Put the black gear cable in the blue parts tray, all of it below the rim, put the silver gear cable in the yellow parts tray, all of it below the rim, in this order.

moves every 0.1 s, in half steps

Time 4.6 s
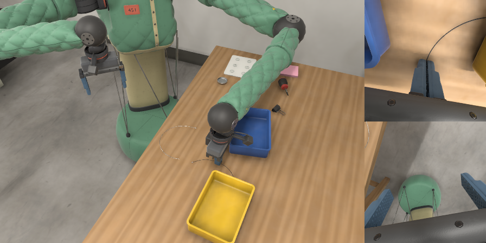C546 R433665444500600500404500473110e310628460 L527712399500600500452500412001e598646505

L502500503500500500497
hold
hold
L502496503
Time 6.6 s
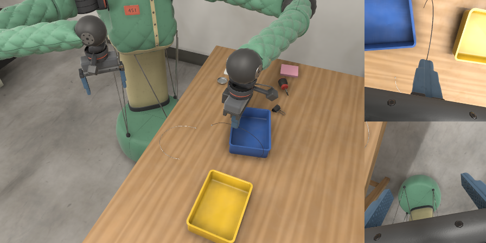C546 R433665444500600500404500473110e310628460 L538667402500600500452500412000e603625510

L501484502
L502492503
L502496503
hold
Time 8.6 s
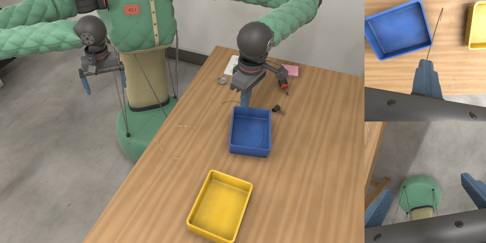C546 R433665444500600500404500473110e310628460 L545656412500600500434500425000e610621519

L547494568500542500500e540512550
L544498564500540500500e535516546
L539498556501536502500e530512542
L532498549503530501500e524506537
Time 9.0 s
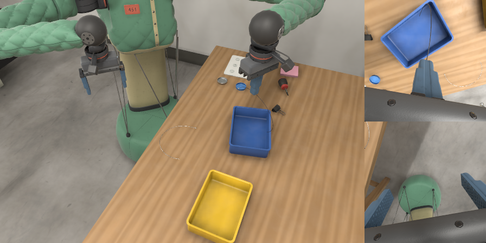C546 R434665444500600500404500473110e310628461 L555655426500600500413500450000e620623531

L526498540502524499500
L519496528500518500500
L510496520500512500500
L506498513
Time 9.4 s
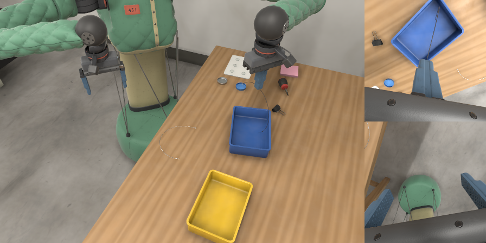C546 R434665444500600500404500473110e310628460 L559656431500600500408500461000e624623538

L502498506500502500500
hold
hold
hold
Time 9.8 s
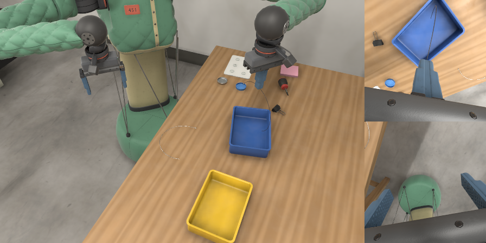C546 R434665444500600500404500473110e310628460 L559656432500600500408500461000e624623538

L498496501
L497496499
hold
hold
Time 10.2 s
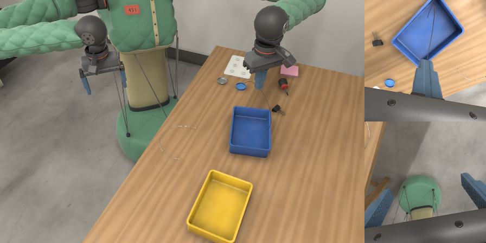C546 R434665444500600500404500473110e310628460 L559655431500600500408500461000e624623538

hold
hold
hold
L495510503500496500500
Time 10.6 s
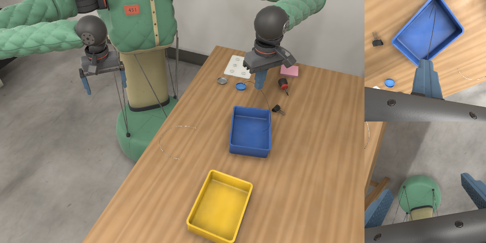C546 R434665444500600500404500473110e310628460 L559656431500600500408500461000e624623538

L492526503500494500500
L494544502500496500500
L498556501500498500500
L503566505
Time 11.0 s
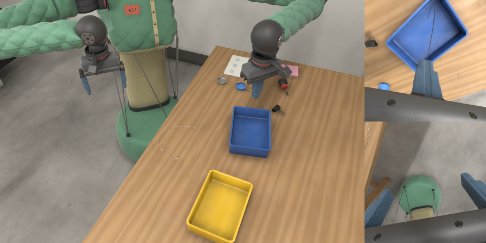C546 R434665444500600500404500473110e310628460 L558665431500600500409500458000e624628538

L508568509e504530502
Re507506496 L519564518
L532558527e514528525
L540560531e518526531
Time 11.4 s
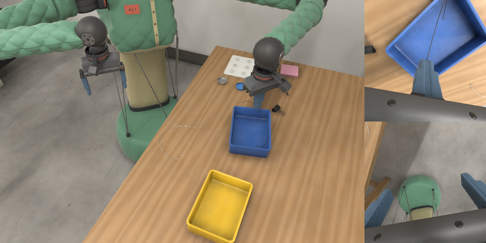C546 R434665444500600500404500473110e310628460 L563681435500600500409500458000e627634543

L539548530
L528562525
L516566513
L504570507
